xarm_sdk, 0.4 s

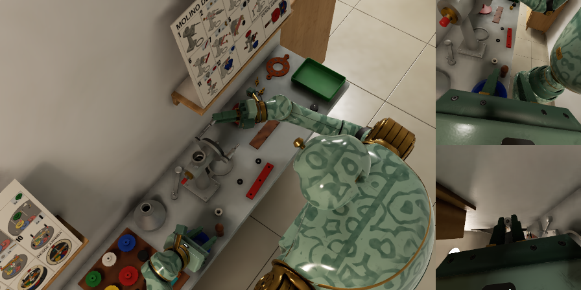R 570 -130 950, 65 75 11, 17 -1 -98, 15. L 366 182 934, -1 -79 -61, -100 1 0, 39. Base. Camera -12 465 2315, 34 -34 -88, -79 -61 -7
right.set_servo_cartesian([570.0, -130.0, 950.2, -83.7, -7.8, -41.5])
right.set_gripper_position(112)
left.set_servo_cartesian([366.4, 182.4, 933.9, 179.8, -52.3, -90.2])
left.set_gripper_position(300)
base.move(0.0, 0.0, 0.0)

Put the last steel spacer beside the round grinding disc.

right.set_servo_cartesian([570.2, -125.5, 950.7, -83.7, -7.8, -41.5])
right.set_gripper_position(2)
left.set_servo_cartesian([366.3, 182.5, 933.9, 179.8, -52.3, -90.2])
